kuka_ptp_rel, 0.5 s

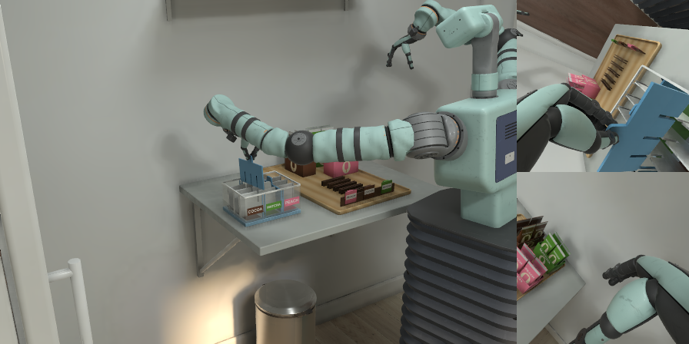R joints 122 85 -80 106 -118 102 -159, 479 -263 416, 0 0 -100, 100 -7 0, 81, tips 13 -10 103, 18 89 104, 3 90 105. L joints 68 51 -17 43 145 -134 -52, 585 356 196, 22 -14 -97, 23 97 -9, 0, tips 12 -32 105, 20 -45 106, 6 -45 106. Torso joints 262. Base. Camera -630 1387 701, 71 -62 -33, -66 -75 -2

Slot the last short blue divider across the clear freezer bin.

L: PTP_REL {A1 0.08, A2 -0.68, A3 0.13, A4 -1.11, A5 -1.11, A6 0.47, A7 -1.22}
